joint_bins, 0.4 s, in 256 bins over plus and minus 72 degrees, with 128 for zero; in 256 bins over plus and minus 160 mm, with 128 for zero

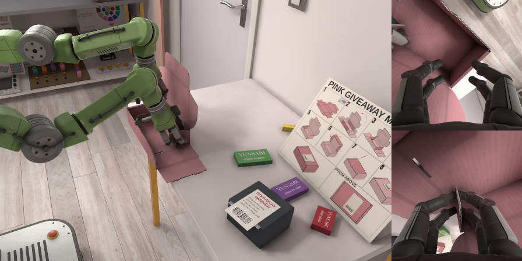R joints -12 6 27 75 141 103 95, 614 -119 763, 41 -5 -91, 41 90 14, 0, tips 18 -6 143, 18 6 145, -18 7 146, -18 -5 145. L joints -21 13 65 24 39 -127 11, 576 41 837, 5 10 -99, -60 80 5, 53, tips 19 35 147, 18 -35 147, -18 -34 146, -18 34 146. Torso joints 632. Base. Camera 254 -938 1434, 37 73 -58, 89 -45 2

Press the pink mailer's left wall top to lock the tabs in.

128 127 130 127 128 128 128 0 128 128 128 128 128 128 128 128 128 128 128 128 127 137 112 134 137 128 79 107 128 128 128 128 128 128 128 128 128 128 128 128 127 128 128 128
